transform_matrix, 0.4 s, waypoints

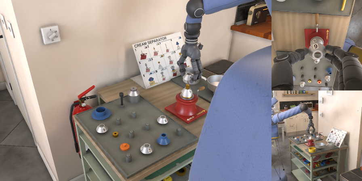R 706 -185 228, 0 -1 -100, -98 -20 0, 52, tips 0 -38 176, 15 37 178, -15 37 178. Base. Camera -289 521 849, 80 -33 -51, -39 -92 -3
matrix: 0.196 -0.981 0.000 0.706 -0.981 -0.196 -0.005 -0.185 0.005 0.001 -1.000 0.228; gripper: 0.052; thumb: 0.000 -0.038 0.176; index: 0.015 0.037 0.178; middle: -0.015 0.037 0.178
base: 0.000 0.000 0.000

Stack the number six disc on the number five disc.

matrix: 0.197 -0.980 -0.002 0.707 -0.980 -0.197 -0.006 -0.185 0.005 0.003 -1.000 0.179; gripper: 0.037; thumb: 0.000 -0.033 0.176; index: 0.015 0.033 0.178; middle: -0.015 0.034 0.177
